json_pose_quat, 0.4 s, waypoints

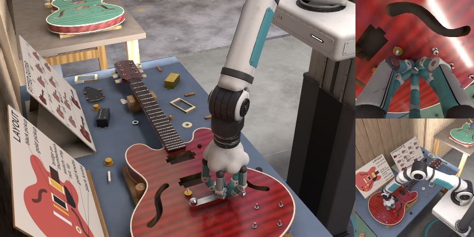R 545 332 96, 0 0 -100, 11 99 0, 14, tips 0 -15 146, 14 -5 146, 9 12 146, -8 12 146, -14 -4 146. Base. Camera 898 971 802, -29 -77 -56, -93 37 -3
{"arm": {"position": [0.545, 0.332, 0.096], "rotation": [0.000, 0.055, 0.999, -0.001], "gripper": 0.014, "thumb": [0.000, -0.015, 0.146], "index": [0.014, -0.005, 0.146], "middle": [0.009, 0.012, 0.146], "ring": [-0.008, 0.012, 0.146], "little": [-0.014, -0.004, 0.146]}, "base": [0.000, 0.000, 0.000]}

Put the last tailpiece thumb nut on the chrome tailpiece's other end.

{"arm": {"position": [0.544, 0.332, 0.095], "rotation": [0.002, 0.470, 0.883, 0.001], "gripper": 0.000, "thumb": [0.000, -0.011, 0.144], "index": [0.006, -0.001, 0.142], "middle": [0.004, 0.007, 0.143], "ring": [-0.004, 0.005, 0.142], "little": [-0.006, -0.003, 0.142]}}
